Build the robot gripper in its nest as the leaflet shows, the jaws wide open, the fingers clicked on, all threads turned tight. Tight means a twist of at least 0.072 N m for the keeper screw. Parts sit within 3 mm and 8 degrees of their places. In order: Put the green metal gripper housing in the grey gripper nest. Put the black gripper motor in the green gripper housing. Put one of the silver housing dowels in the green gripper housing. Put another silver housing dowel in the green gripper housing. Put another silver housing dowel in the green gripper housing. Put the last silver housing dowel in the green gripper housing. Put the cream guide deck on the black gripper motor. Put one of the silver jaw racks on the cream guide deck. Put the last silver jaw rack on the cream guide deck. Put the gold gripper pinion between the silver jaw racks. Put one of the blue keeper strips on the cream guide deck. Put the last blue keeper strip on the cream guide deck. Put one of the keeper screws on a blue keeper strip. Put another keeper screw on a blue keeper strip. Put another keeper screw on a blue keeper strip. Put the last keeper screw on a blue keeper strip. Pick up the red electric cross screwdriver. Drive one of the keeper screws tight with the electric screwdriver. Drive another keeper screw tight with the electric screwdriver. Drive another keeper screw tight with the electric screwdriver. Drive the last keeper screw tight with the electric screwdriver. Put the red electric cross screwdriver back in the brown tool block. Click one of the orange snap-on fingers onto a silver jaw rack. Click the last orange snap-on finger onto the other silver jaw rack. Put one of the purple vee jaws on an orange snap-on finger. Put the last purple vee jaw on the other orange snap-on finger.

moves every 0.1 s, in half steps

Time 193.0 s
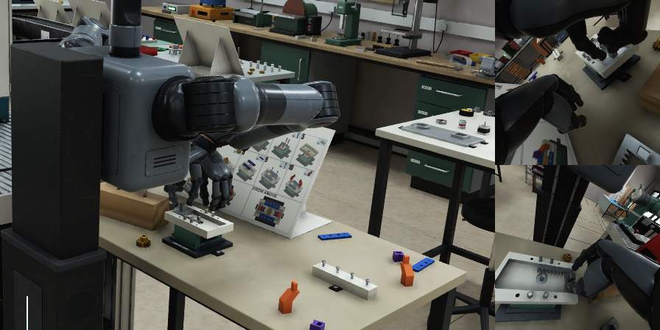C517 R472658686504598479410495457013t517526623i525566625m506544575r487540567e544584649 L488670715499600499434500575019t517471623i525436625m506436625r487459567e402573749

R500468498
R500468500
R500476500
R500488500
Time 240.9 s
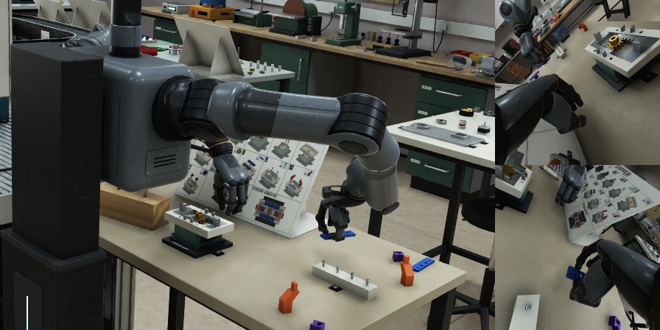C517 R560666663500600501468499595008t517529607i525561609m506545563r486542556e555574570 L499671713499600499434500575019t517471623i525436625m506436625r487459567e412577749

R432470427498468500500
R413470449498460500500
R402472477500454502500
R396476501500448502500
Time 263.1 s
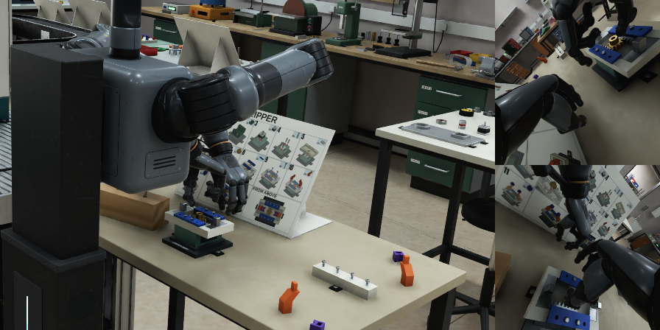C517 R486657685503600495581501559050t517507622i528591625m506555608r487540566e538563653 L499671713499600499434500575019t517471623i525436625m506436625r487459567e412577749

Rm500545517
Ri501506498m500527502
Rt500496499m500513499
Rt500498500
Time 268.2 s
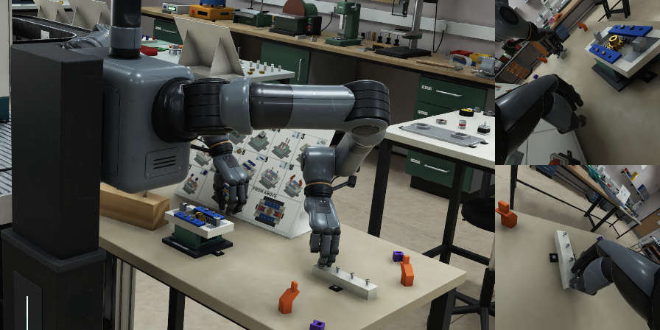C517 R557671645500600500512500401008t517535624i525559625m506559625r487540567e562574601 L499671713499600499434500575019t517471623i525436625m506436625r487459567e412577749

Rt500505500i499494500m500495500
Rt500505500i499494500m500495500
Rt500501500i500497500m500499500
Rt501505498i500497498m500498498r500500499
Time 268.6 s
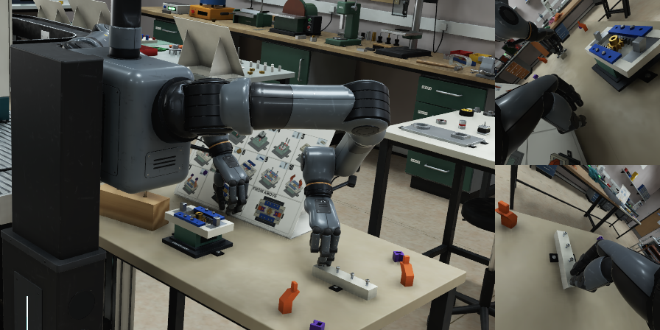C517 R557671645500600500512500401001t517538624i524554626m506556625r487540567e562574601 L499671713499600499434500575019t517471623i525436625m506436625r487459567e412577749

Rt501507497i500497498m500497498r500500497
Rm500497498
Rt500505499m500496499r500500497
Rr500500497
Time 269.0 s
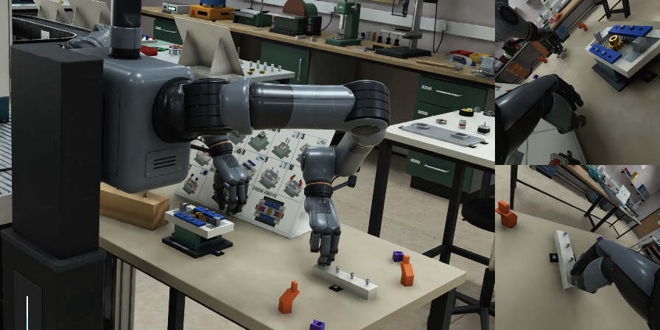C517 R557671644500600500512500401000t517539623i524553624m506556625r487540564e562574601 L499671713499600499434500575019t517471623i525436625m506436625r487459567e412577749

hold
Rr500501498
hold
Rt500503499i500502501m500500499r500501499
Ri500502500
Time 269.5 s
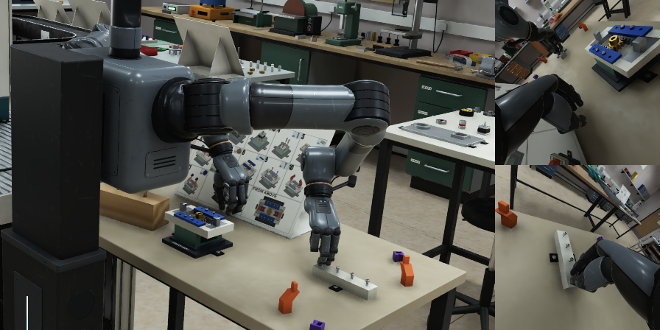C517 R557671644500600500512500401000t517539624i524554625m506555625r487541561e562574601 L499671713499600499434500575019t517471623i525436625m506436625r487459567e412577749

hold
Rt500503498i500502500m500499500
Rt500504499i500500499
Rt500504498i500497499
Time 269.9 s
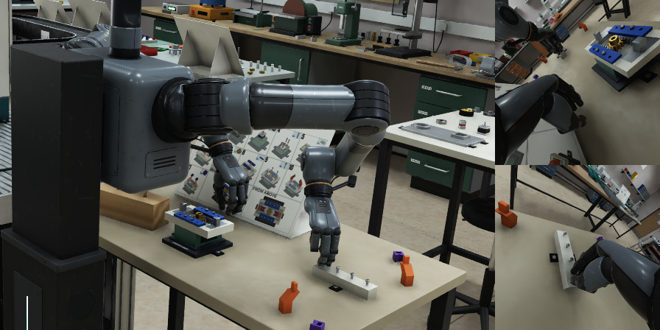C517 R557671645500600500512500401000t517540623i524557625m506557625r487541561e562574601 L499671713499600499434500575019t517471623i525436625m506436625r487459567e412577749

hold
hold
hold
hold
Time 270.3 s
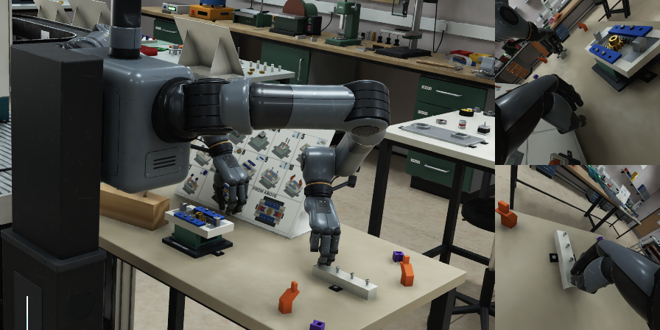C517 R557671644500600500512500401000t517540623i524555624m506557625r487541561e562574601 L499671713499600499434500575019t517471623i525436625m506436625r487459567e412577749

R498496500
R498492500
R500486500
R500484500
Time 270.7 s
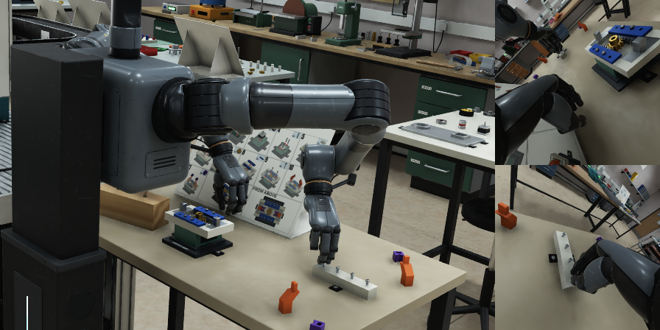C517 R557670645500600500512500401000t517540623i524555624m506557625r487541561e562573600 L499671713499600499434500575019t517471623i525436625m506436625r487459567e412577749

R500482500
R500482500
R500482500
R500484500
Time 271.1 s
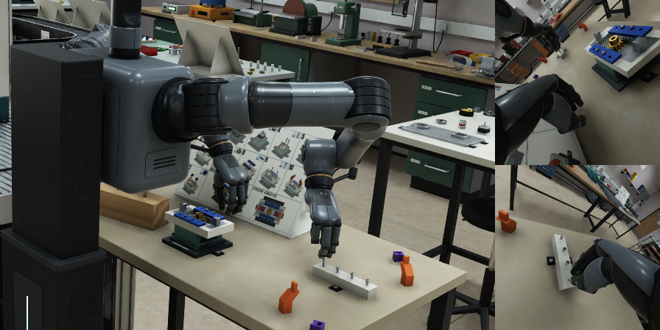C517 R557666644500600500512500401000t517540623i524555624m506557625r487541561e561571599 L499671713499600499434500575019t517471623i525436625m506436625r487459567e412577749

hold
hold
hold
hold
R500498500t500502500
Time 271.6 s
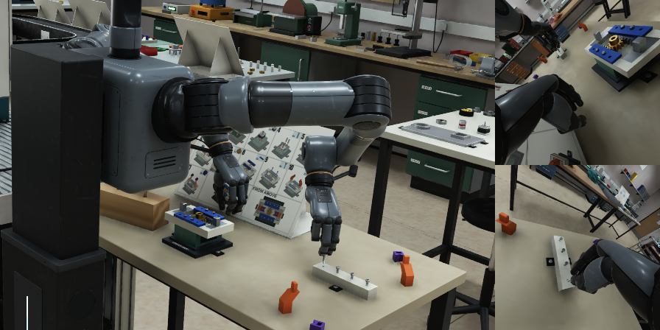C517 R557665645500600500512500401000t517540622i524555624m506557625r487541561e561571598 L499671713499600499434500575019t517471623i525436625m506436625r487459567e412577749

R500496500t500501500i500499500m500499500
Rt500499500i500501500m500501500
Ri500502500m500502500
Rt500498500i500503500m500502500
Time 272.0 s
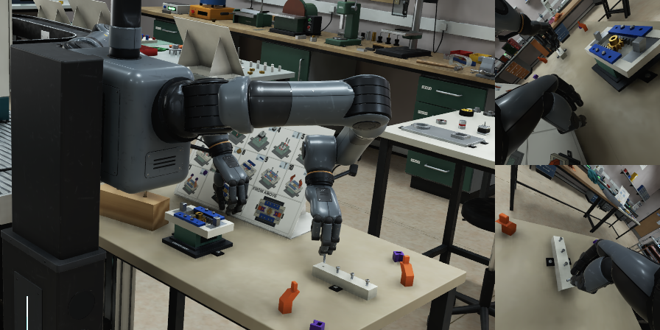C517 R557664645500600500512500401002t517539623i524556624m506558626r487541561e561570598 L499671713499600499434500575019t517471623i525436625m506436625r487459567e412577749

Rt500497500i500503500m500503500
Rt500494500i501506500m500506499r500500501
Rt500493500i501506500r500499503
Rm500503499r500499505
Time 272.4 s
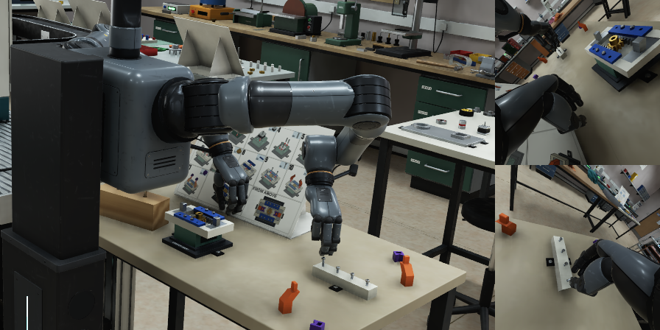C517 R557664645500600500512500401012t517534623i525561624m506564625r487541562e561570598 L499671713499600499434500575019t517471623i525436625m506436625r487459567e412577749

Rt500496501
Ri500501500r500500503
hold
Rr500500501
R498492498
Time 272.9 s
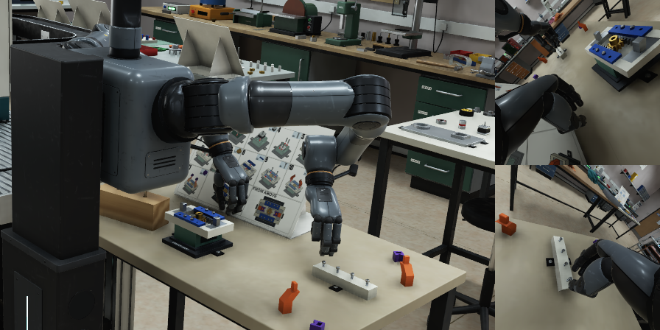C517 R557664645500600500512500401018t517530624i525564624m506564624r487540566e561570598 L499671713499600499434500575019t517471623i525436625m506436625r487459567e412577749

R497484496504500501500
R499490496506500501500
R499506496506500501500
R500512498
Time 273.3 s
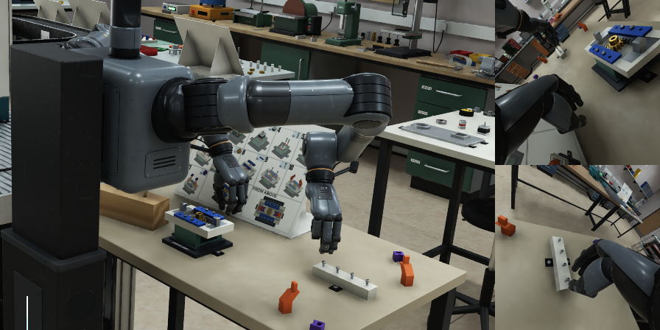C517 R557663644499600503512503401018t517530624i525564624m506564624r487540566e561569595 L499671713499600499434500575019t517471623i525436625m506436625r487459567e412577749

R500508500502500500500
hold
hold
hold
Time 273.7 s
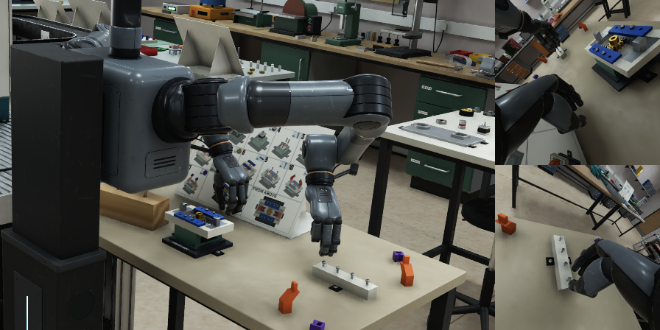C517 R557664644500600504512504401018t517530624i525564624m506564624r487540566e561570595 L499671713499600499434500575019t517471623i525436625m506436625r487459567e412577749

hold
R500508498
R500516498
R500524500
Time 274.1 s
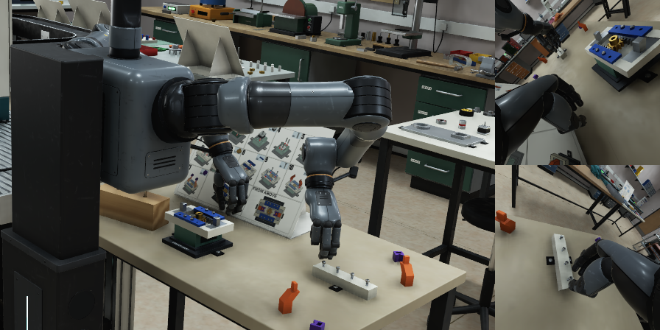C517 R557666644499600504512504401018t517530624i525564624m506564624r487540566e561571595 L499671713499600499434500575019t517471623i525436625m506436625r487459567e412577749

R500526502
R500522500
R500516498
R500510500
